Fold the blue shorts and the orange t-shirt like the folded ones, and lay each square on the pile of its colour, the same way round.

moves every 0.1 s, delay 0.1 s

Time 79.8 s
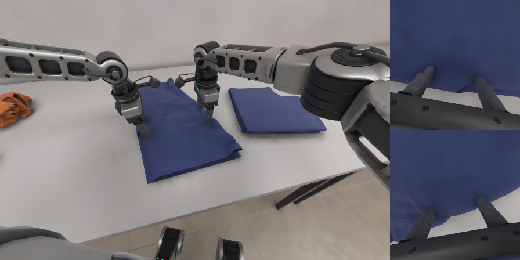C547 R511595351500600500471500596079e555528296 L459594336513599503530500405079e396517294 E510548

hold
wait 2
R500501500 L500502500
R500502500 L500503500
R500502500 L500503500
R500502500 L500503500
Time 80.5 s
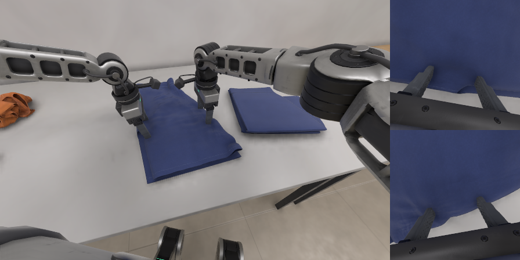C547 R511596351500600500471500596079e555529296 L459595336513599504530500405079e396517294 E510548

R500503500 L500503500
R500503500
R500504500 L500502499
R500504500 L500503499
L500503500
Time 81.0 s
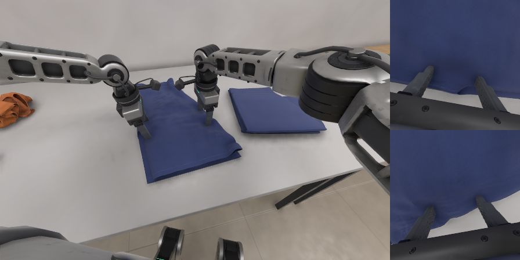C547 R511597352500600500471500596079e555530296 L459596336513599504530500405079e397518294 E510548

R500504500
L500503500
hold
L500504500
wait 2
R500504500500500500493 L500504499500501500492
hold
L499503500499500500500
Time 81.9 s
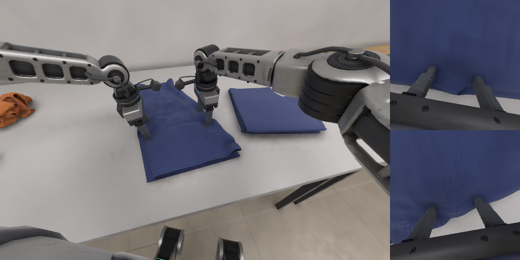C547 R511597352500600500471500596072e555530296 L459596336512599505529501404071e396518295 E510548

hold
R500504500500500500493 L500504500499500500494
hold
R500504501500500500493 L500504500499500500493
hold
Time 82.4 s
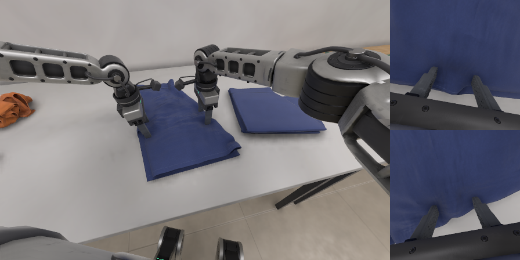C547 R511597352500600500471500596059e555530296 L459596336512599504530500405059e397518295 E510548

R500504500500500500493 L499504499499500499493
hold
R500504500500500500493 L499504499499500500492
hold
R501504501500500500493 L500504500499500500494
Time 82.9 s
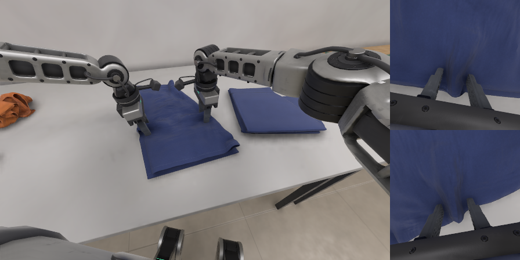C547 R510597352500600500471500596046e555530296 L459596336513599504530500405045e396518294 E510548

hold
R501504500499500500493 L500504499499500500492
hold
R500504500500500499493 L499504499500500500493
hold
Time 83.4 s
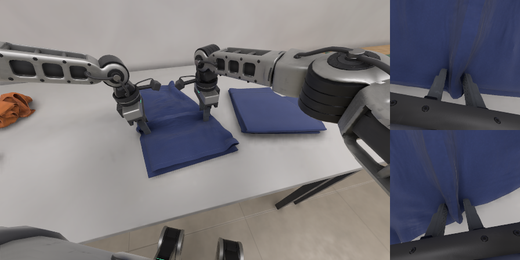C547 R510597352500600500471500596026e555530296 L459596336513599505530500405026e396518294 E510548

R500504500500500500493 L499504500499500500493
hold
R501504500499500500492 L499504500499500500492
hold
R501504500499500499493 L499504500500500501495
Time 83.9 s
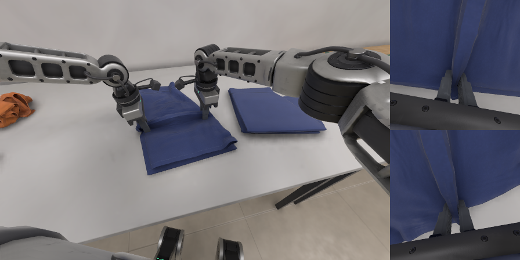C547 R510596352499600500471499596014e555530296 L459596336513599504530500404013e396518294 E510548

R501504500500500499493
R501504499500500500495 L499504500500500500495
R501504499499500500495 L499504500499500500495
R500504499499500499495
hold
